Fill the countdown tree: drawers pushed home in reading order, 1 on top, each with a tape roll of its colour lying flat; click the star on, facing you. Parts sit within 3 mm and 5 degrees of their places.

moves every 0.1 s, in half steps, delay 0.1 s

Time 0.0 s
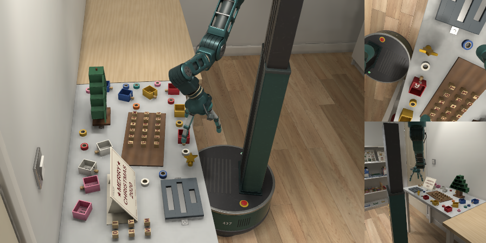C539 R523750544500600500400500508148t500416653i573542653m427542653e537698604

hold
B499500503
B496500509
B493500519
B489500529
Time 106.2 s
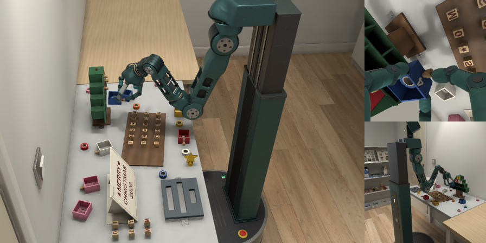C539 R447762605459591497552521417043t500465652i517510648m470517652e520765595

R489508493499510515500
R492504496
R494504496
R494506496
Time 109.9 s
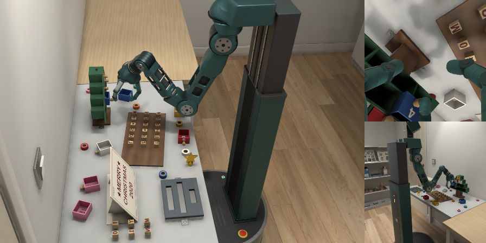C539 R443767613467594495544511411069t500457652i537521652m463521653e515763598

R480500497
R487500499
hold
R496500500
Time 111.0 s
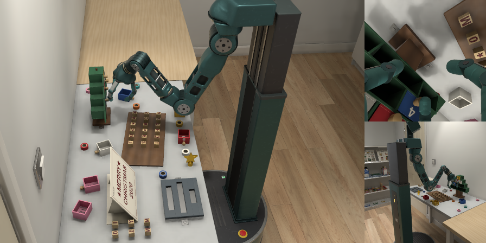C539 R439767613466594495545511411069t500457652i537521652m463521652e512762598

R549504533497510497500m507496500
R553508555493516498500t500505500i496498500m505497500
R555514578490524497500t500505500i496498500m504498500
R555516590490530495500t500505500i496498500m504498500
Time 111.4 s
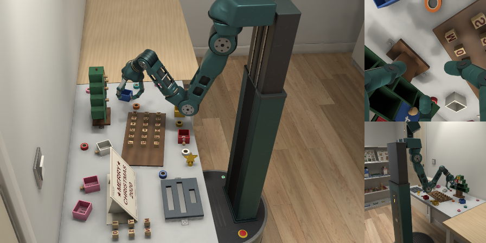C539 R449768620467594495539509408060t500462652i533519652m467519652e518764600

R556518597490534495500t500503499i496498499m504498499
R553518600490534497500t500501500i499499500m501499500
R551520602490536497500t500503499i497498499m503498499
R551520602489536498500t500507499i492495498m508495498
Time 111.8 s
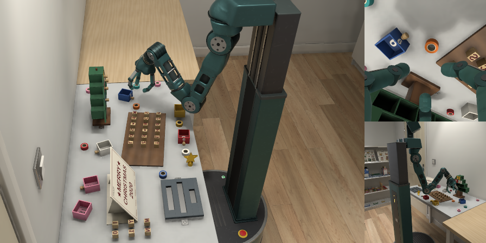C539 R461772640468595495516500401051t500466652i529517652m471517652e523765607

R551520601489534498500t500501500i499499500m501499500
R549520601491534499500t500497501i502501501m497502501
R547522602491534499500
R547524596490532502500
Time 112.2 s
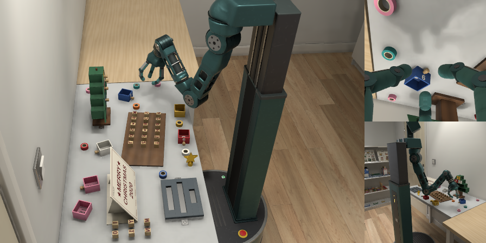C539 R471776662467594494490491401045t500469652i526515652m474515652e525764615

R541524585492530501500
R530526568494524500500
R518526549496518501500
R506526528498510501500
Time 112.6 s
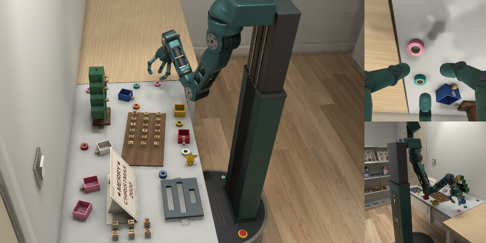C539 R480781681465594494469483406050t500467652i528516652m471517652e526762623

R497526510500504500500
R494520500
R495510498
hold
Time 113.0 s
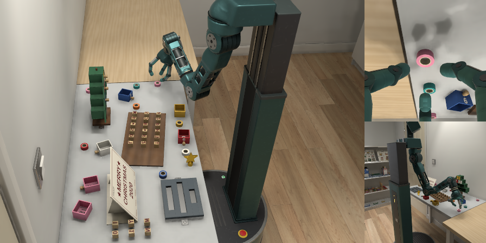C539 R481786684465593495465482408050t500467652i528516652m471517652e527762623

hold
hold
R496516500
R489532498
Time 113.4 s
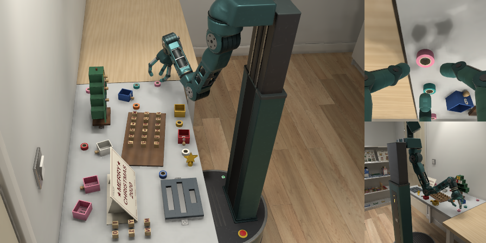C539 R480787684465593495465482408050t500467652i528516652m471517652e527762623

R486538497
R487534499t500503500i498499500m502499500
R489526500t500505500i496498500m504498500
R493520498
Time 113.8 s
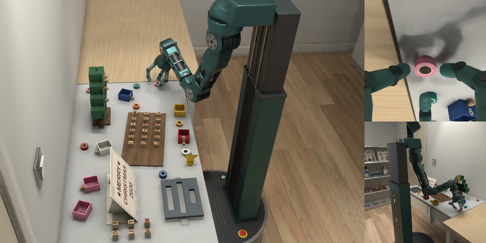C539 R477795684465593495465482408047t500468652i527516652m472516652e527763621

R496510500t500501500i498499500m502499500
Rt500505498i494497498m506497498
R500500500t500501500i499499500m501499500
Rt500504499i496498499m504498499
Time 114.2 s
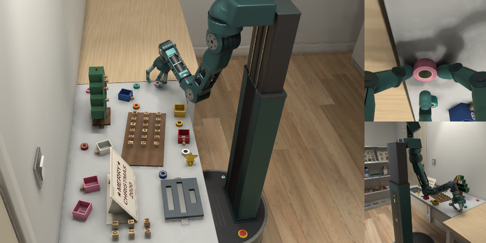C539 R476797684465593495465482408037t500473652i523513651m477513651e527763621

Rt500505498i494496497m505497498
Rt500505498i493496497
Rt500505499i493496498m504497499
hold
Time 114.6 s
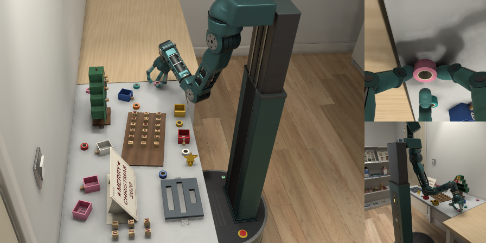C539 R476797684465593495465482408032t500474651i522513651m481511650e527763620

hold
Rt500506498
R500498500
R504482500
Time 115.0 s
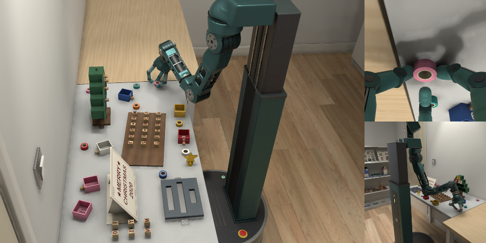C539 R476797684465593495465482408031t500474652i522513652m483510650e527763620

R505466496
R496462474500492500500
R486464445499482498500
R477468417499476498500
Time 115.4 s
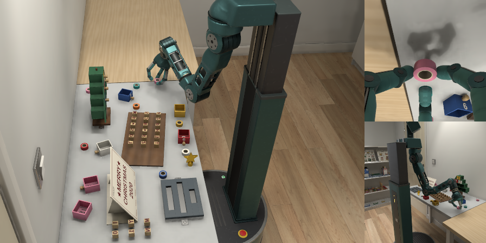C539 R476790680465593494469482407031t500474652i522513652m483510650e527763621

R470472398499470498500
R465476389499468498500
R464478387499466498500
R464480387500464500500
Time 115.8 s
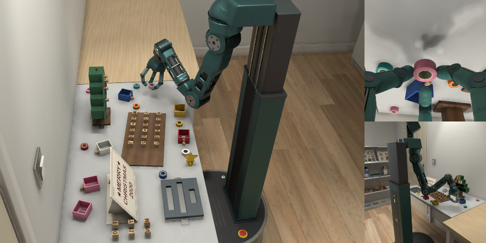C539 R470784658468594488489483402031t500474652i522513652m483510650e527765613

R463482386498464501500
R463482386497466499500
R465482385497466499500
R463484384496464501500
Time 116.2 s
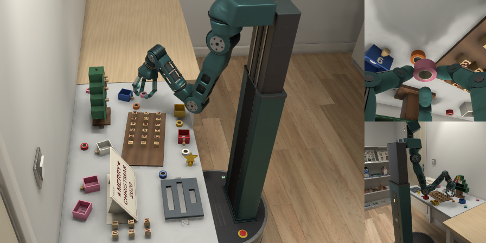C539 R462780633473594480514484402031t500474652i522513652m483510650e526766606

R463484386496464501500
R463484386498464501500
R463486384498464501500
R462488382496464501500
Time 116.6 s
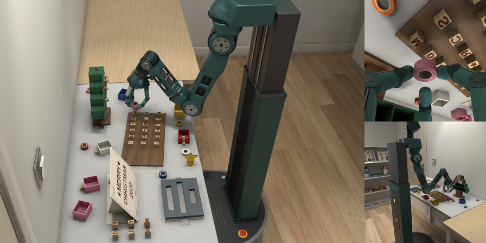C539 R455777609479594473540483410031t500474652i522513652m483510650e522765601

R463488384496464501500
R461488386498464501500
R461488384498466501500
R459490385499466503500
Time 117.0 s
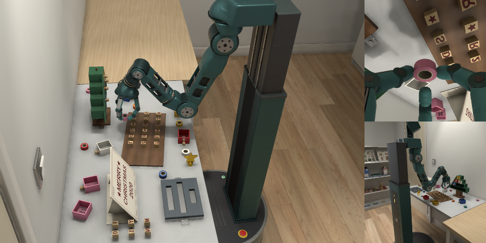C539 R447774584487594468562483424031t500474652i522513652m483510650e514763594

R459490385499464503500
R457492386498464501500
R456494384500466500500
R456498384500466500500
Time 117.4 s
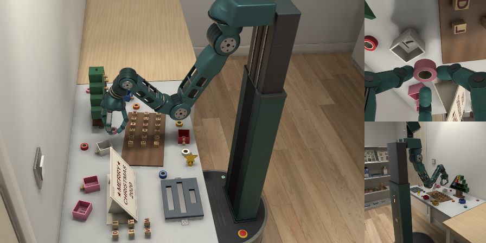C539 R439773559496594466580483442031t500474652i522513652m483510650e505758585

R456500384498466501500
R455500387498466501500
R457500386498466501500
R464504394498470501500
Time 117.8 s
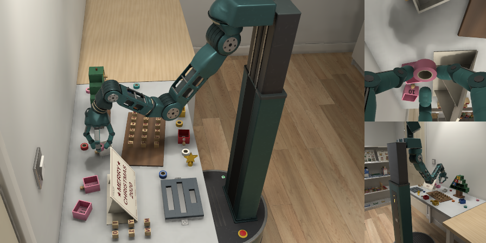C539 R430773534505594466592482464031t500474652i522513652m483510650e496749573

R471508406496476501500
R481510426496482501500
R488512447499490503500
R494518468499496503500
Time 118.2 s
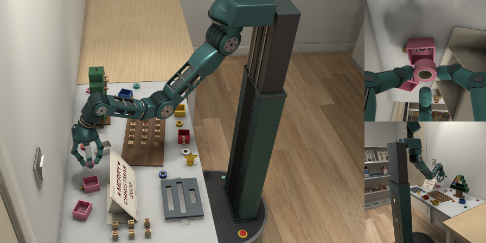C539 R425774515511594466596481481031t500474652i522513652m483510650e489740564

R499524485
R500518496498500501500
hold
hold
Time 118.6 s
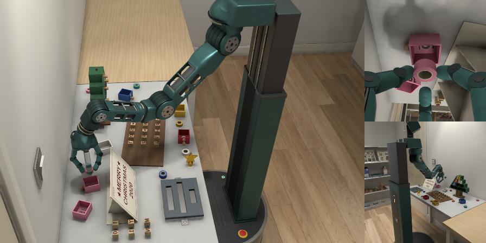C539 R425778512511593466597482482031t500474652i522513652m483510650e490739562

hold
R502514495
R507530489
R508536488
R505532490
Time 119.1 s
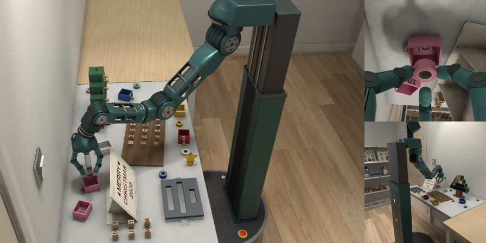C539 R425780511511593466597482482031t500474652i522513652m483510650e490739562

R503526490
R502518493
R501510497
Rt500504499i495497498
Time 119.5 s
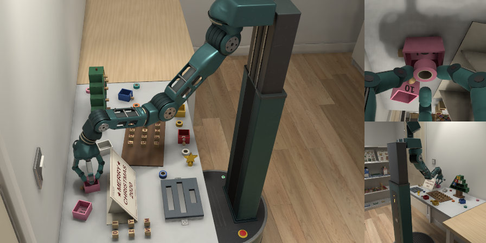C539 R426787509511593466597482482031t500474652i522513652m483510650e491740561

Rt500501500i498499500
Rt500499500i501500500
Rt500499500i501501500m499501500
Rt500498499i502501499m498501500
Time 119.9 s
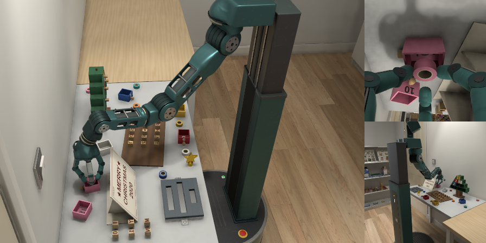C539 R426788509511593466597482482032t500473652i522513652m483510650e492740561

Rt500498499m497502500
Rt500495500i504502500m493504501
Ri504502501m492505502
Rm493504502
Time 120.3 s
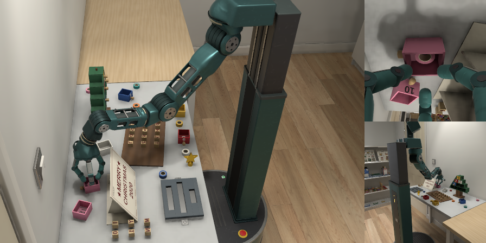C539 R426788509511593466597482482037t500471652i524514651m481511650e492740561

Ri502501501m495503502
hold
hold
R500482500t500494500i505503500m494503500
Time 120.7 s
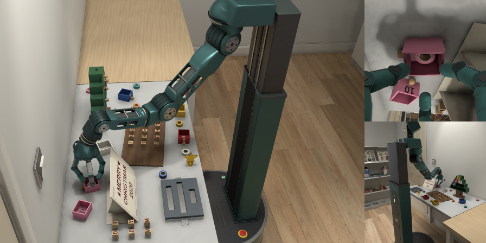C539 R426788509511593466597482482048t500467652i528516653m472516652e492740561

R498468501501498502500t500490500i509505500m491505500
R499478498503496501500
R500502496504496500500
R503522490
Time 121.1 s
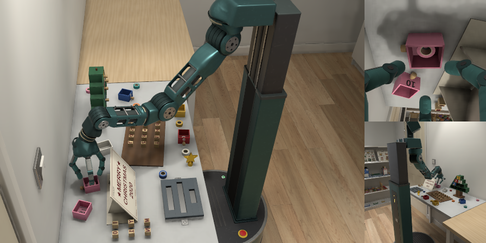C539 R426783509510594466597483483063t500460652i534520653m466520653e491739560

R504534488500498500500t500502500i499499500m501499500
R504536488t500503500i495497499m505497499
R503530490t500501500i498499500m501499500
R502516495t500503500i496498499m504498499
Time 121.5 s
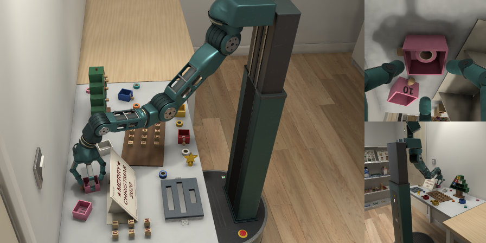C539 R427790506512594468597483484065t500459652i535520653m465520652e491739559

Rt500501500i501500500m499501500
R500502500
Rm501499500
Rt500502500i497498500
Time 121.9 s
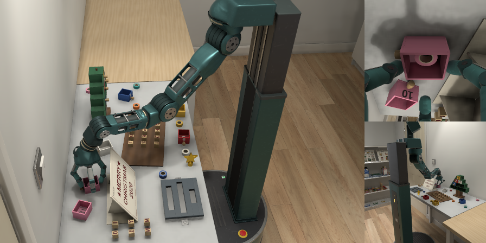C539 R427791506511594468597483484063t500459652i535520652m467519652e492739559

Rt500506499i491495498m508495498
Rt500511498i485492496m512493497
Rt500511497i485492495m512493496
Rt500513497i485491496m509495498
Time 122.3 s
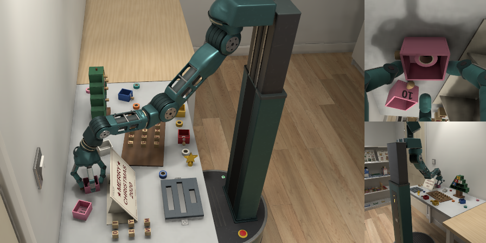C539 R427792506511594468597483484056t500461652i533519652m473515650e492739559

hold
hold
hold
R500482500
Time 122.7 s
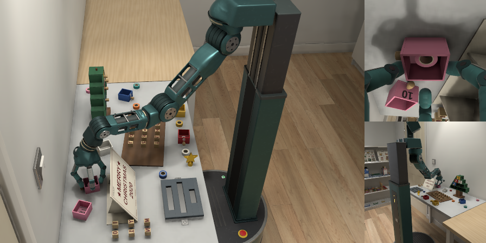C539 R427792506511594468597483484049t500462652i533519652m482510648e492739559

R498466501500502500500
R485458512500508500500
R471458526500518500500
R466464534500534500500
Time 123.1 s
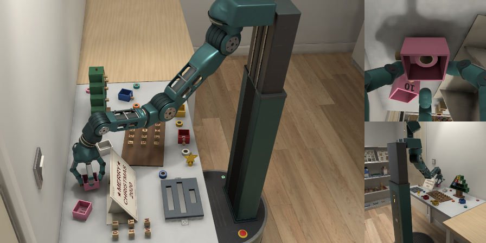C539 R426786507510594468597483482048t500462652i533519652m482510648e491738559

R473476536500548500500t500511497m499501500
R481486535500554500500
R485490533502556499500
R486492531502558499500
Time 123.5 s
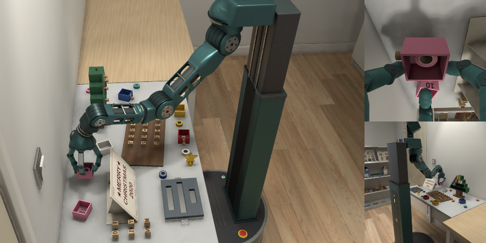C539 R420780514499594465586483452049t500462652i533519652m481511648e489738560

R489494528500556500500
R491496527500556500500
R493496528502556499500
R495498527502556499500
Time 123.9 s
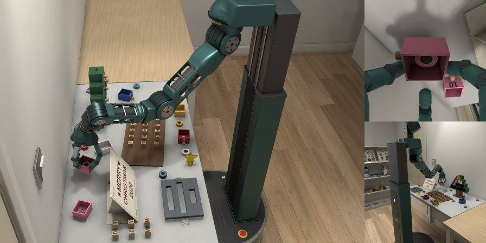C539 R417779521485594469559483421049t500462652i533519652m481511648e489737560

R497500527500556500500
R497500527500556500500
R499500526500556500500
R500504523500552500500
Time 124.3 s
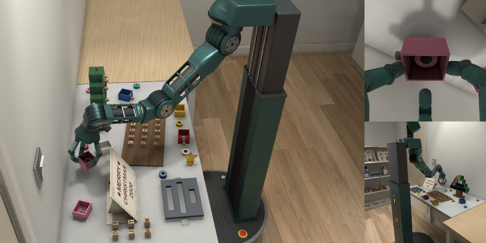C539 R415779527474594477521483404049t500462652i533519652m481511648e488735558

R501506519502544499500
R504508516502534499500
R504512511500524500500
R504520505499512498500
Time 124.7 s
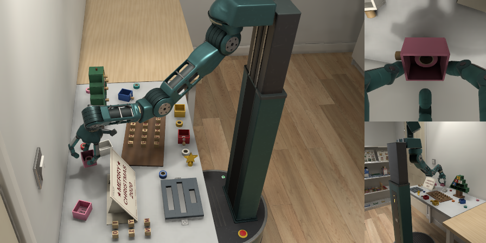C539 R416780532468594488488483402049t500462652i533519652m481511648e486732557

R501522502
R500516500500500500500
hold
hold
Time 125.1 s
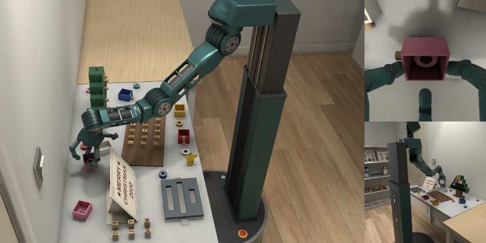C539 R416784532467594490482483403049t500462652i533519652m481511648e486732557

hold
R500514500501500497500
R500528500503502497500
R500528500
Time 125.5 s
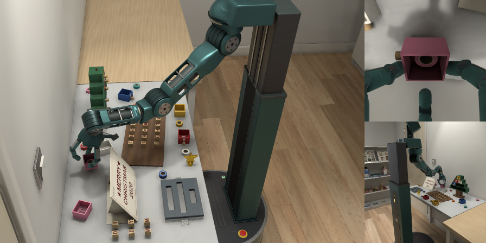C539 R416785532468594490482484403049t500462652i533519652m481511648e486732557

R502524499
R502518499
R500510500
R500504500
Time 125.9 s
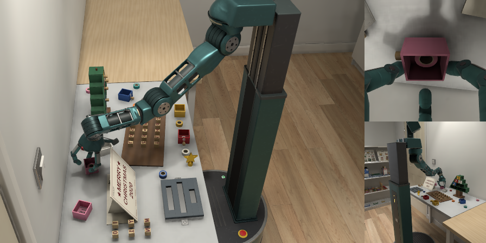C539 R416791532469595491481485403049t500462652i533519652m481511648e486731557

Rt500509498i488494497m501500500
R500502500t500503499i496498499
Rt500499500i501500500m499500500
Rt500499500m498501500
